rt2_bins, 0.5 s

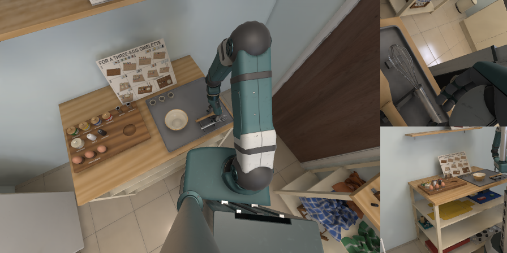R 405 94 952, -6 32 -95, -75 -64 -16, 29, tips 15 25 124, 21 69 125, 4 68 125. Base. Camera -2 179 1727, 39 4 -92, 10 -100 0

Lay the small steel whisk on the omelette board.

0 114 127 126 109 139 109 178 128 128 128 128 128 128 128 128 128 128 128 128
